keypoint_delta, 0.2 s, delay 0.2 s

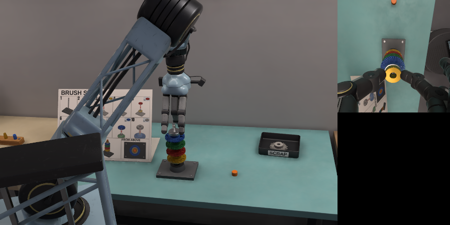R -19 722 1336, 0 100 0, -26 0 -97, 26, tips 0 -27 175, 30 94 176, 0 22 178, -30 103 174. Camera 975, -4 47 88, 100 8 0

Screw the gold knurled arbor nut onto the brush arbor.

R477502507492500487505500515t500513496i500500500m500478492r500506496
